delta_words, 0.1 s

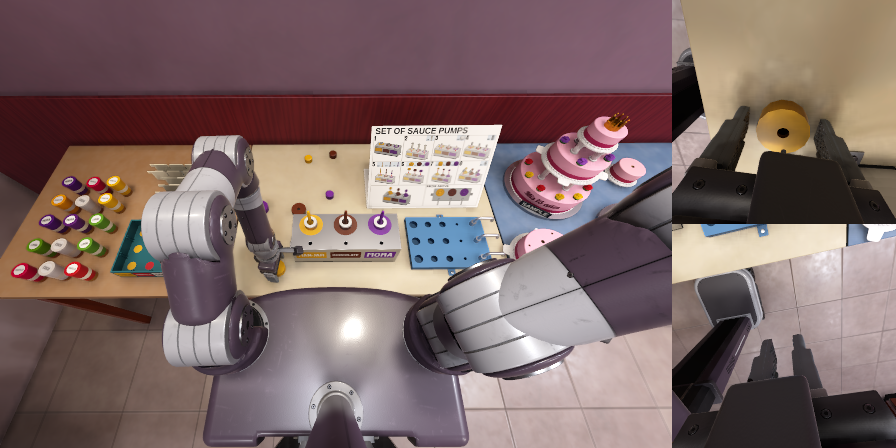R 413 567 133, 0 100 0, 100 0 0, 21. L -199 869 297, 0 100 -1, 11 1 99, 74. Base. Head 0 62. Camera 885, 0 88 47, 100 0 0

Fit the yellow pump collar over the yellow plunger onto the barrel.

R right 0 L right 0 close 25
